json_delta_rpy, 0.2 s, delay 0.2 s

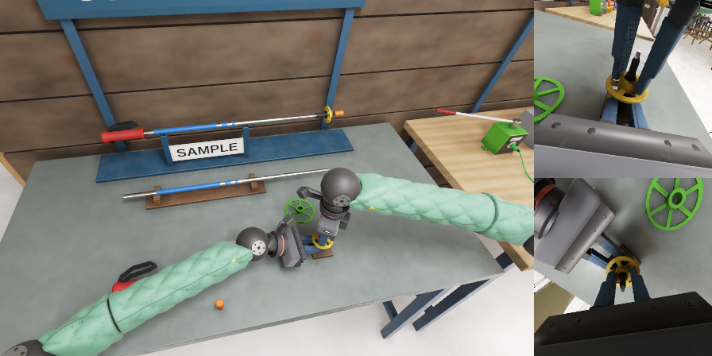R 657 130 71, -1 0 -100, 95 -30 -1, 25. L 656 134 26, 25 -91 -34, -97 -26 0, 17. Base. Camera 217 292 783, 67 0 -74, 5 -100 3

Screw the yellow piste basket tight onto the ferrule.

{"right": {"position": {"x": 0.8, "y": 0.5, "z": -0.2}, "rotation": {"roll": 0.0, "pitch": 0.0, "yaw": -23.1}, "grip": 0.00}, "left": {"grip": 0.00}}
